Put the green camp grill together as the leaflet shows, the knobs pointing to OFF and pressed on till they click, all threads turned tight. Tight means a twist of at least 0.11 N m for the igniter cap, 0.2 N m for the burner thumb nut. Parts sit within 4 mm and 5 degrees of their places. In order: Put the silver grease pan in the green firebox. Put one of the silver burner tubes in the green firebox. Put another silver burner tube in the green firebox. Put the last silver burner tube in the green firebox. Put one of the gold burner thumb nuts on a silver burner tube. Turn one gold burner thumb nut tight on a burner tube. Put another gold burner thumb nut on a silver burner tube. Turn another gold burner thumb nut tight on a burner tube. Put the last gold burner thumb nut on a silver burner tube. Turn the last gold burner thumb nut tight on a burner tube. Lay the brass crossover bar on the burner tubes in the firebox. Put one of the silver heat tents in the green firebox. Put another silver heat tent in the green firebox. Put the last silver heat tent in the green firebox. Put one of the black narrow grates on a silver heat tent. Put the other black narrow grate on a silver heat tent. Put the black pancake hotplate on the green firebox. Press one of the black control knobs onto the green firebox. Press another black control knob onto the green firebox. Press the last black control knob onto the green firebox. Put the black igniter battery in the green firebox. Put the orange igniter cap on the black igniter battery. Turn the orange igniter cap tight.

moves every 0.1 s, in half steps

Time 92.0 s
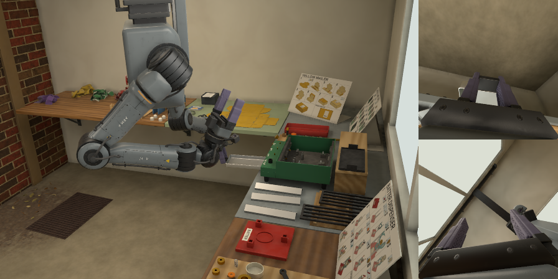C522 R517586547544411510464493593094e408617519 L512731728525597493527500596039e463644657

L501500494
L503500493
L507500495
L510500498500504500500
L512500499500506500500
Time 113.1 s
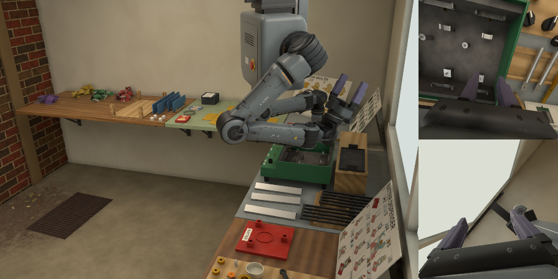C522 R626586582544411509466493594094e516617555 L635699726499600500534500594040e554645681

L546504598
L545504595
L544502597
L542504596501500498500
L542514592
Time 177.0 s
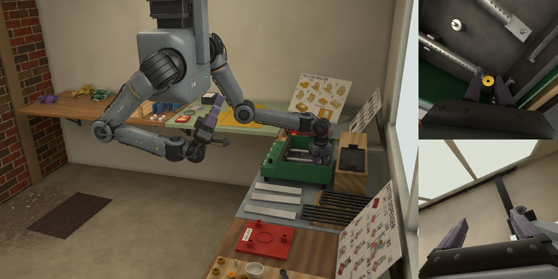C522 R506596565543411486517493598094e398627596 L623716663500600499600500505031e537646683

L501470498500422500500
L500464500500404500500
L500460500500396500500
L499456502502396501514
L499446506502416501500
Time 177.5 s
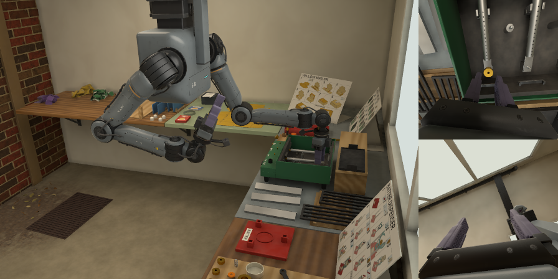C522 R506596565543411486517493598094e398627596 L623704663501600500552500585031e534647680

L496440518501440498500
L484460552500464500500
L472488586499480502500
L468502602502486501500
L467504604502488501500
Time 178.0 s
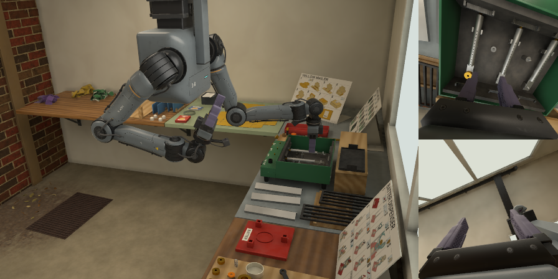C522 R506596565543411486517493598094e398627596 L617698682501600501525499597045e527650687

L468502602500488500500
L468502602500488500500
L468504602500486500500
L468502602502486501500
L469502601502488501500
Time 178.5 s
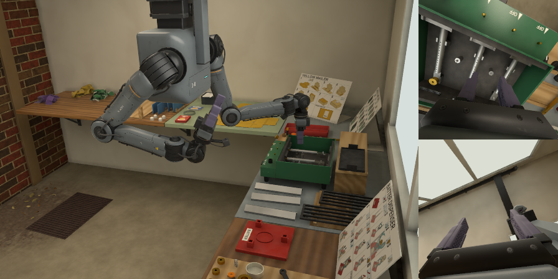C522 R506596565543411486517493598094e398627596 L608698711501600500513499599045e520652693

L468502602500488500500
L468502602500486500500
L468502602502486501500
L468502602502486501500
L468504602500486500500
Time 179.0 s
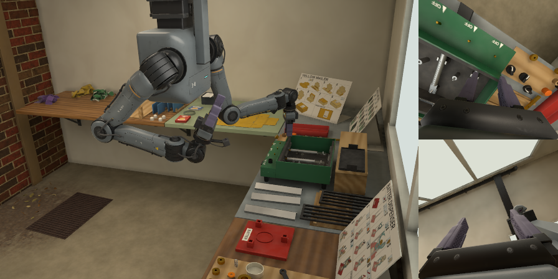C522 R506596565543411486517493598094e398627596 L599699739501600500500500600045e518652698

L469502601500488500500
L469502601502488501500
L471502601502486501500
L469506601500486500500
L473524593500486500500
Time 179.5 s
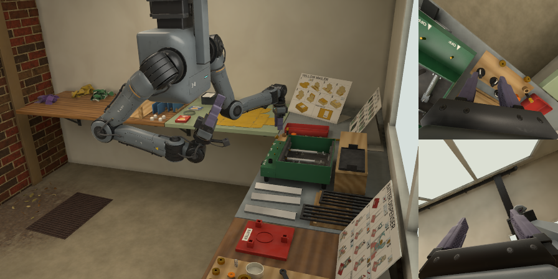C522 R506596565543411486517493598094e398627596 L590701768501600500487500599045e522649707

L474550581502488501500
L483574554502494501500
L491590527
L498580508
L500558500
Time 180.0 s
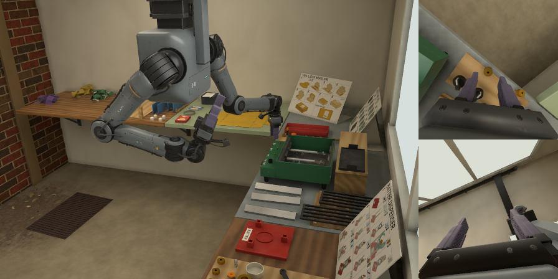C522 R506596565543411486517493598094e398627596 L587720778500600500483500599045e526646714

L501532498
L501516498e508498497
L500506500500500500500
hold
hold
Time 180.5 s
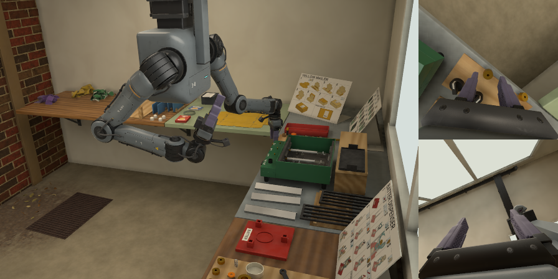C522 R506596565543411486517493598094e398627596 L587724778500600500483500599045e528645714

hold
hold
L501518498
L501536498
L500542500
L502536501
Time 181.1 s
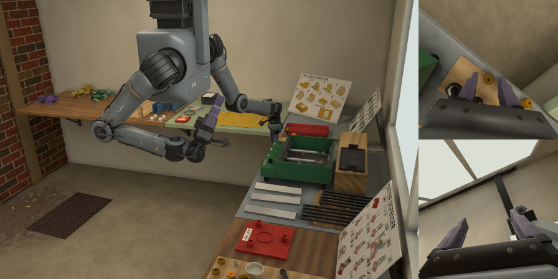C522 R506596565543411486517493598094e398627596 L587729778500600500483500599045e530644715

L502520501
hold
hold
hold
L500500500500500500470
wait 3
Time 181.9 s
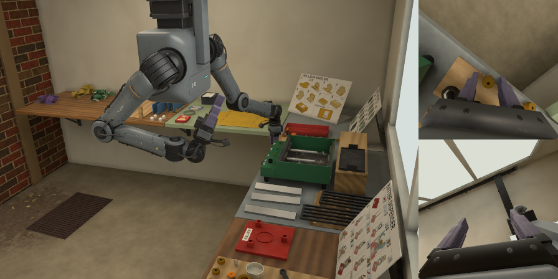C522 R506596565543411486517493598094e398627596 L587733778500600500483500598045e531643716

hold
hold
hold
hold
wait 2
L500478500
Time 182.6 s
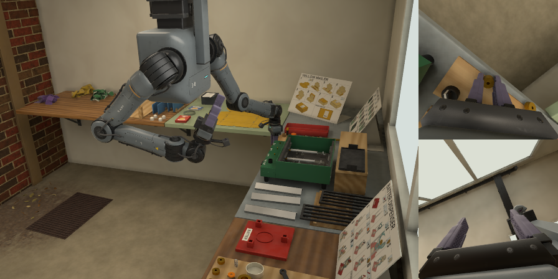C522 R506596565543411486517493598094e398627596 L587733778500600500483500598023e531643716

L500450500
L500426500
L499410502
L499402502
L502402496
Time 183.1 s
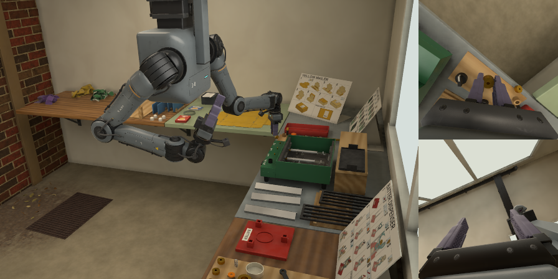C522 R506596565542411486517493598094e398627596 L587715778500600501483499598023e525647713

L510414478497504501500
L523434458497508501500
L534464434499512502500
L542490418500514500500
L544502408498514499500
